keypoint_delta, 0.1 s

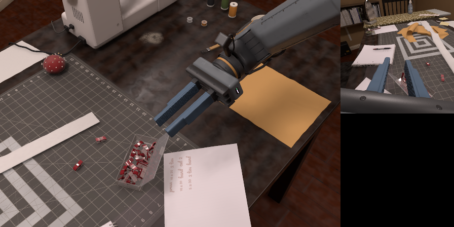R -7 610 478, -73 34 -59, -55 22 80, 35. Camera 1682, 0 77 64, 100 0 0

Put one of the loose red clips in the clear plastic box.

R443511511524524493516520489
